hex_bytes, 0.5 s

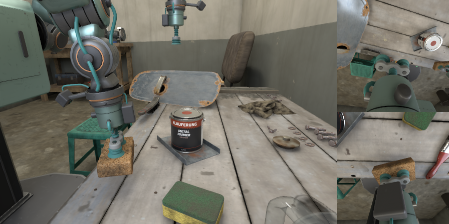R -109 204 361, 10 100 1, 13 0 -99, 0. L 29 -6 731, 0 100 0, -16 0 -99, 40. Camera 286, -1 32 95, 100 3 0

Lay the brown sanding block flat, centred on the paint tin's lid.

B9E57C4D8800800800FFF800800800800800800000
